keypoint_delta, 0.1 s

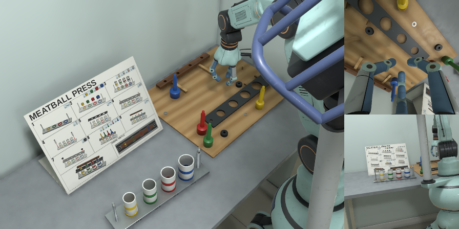R 192 980 1114, 0 100 -1, -57 -1 -82, 30, tips 0 -23 147, 20 11 146, -20 11 147. Base. Camera 1128, 0 73 69, 100 0 0

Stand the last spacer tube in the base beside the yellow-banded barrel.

R518506550497500499503500506t500500500i500500500m500500500 B500500500
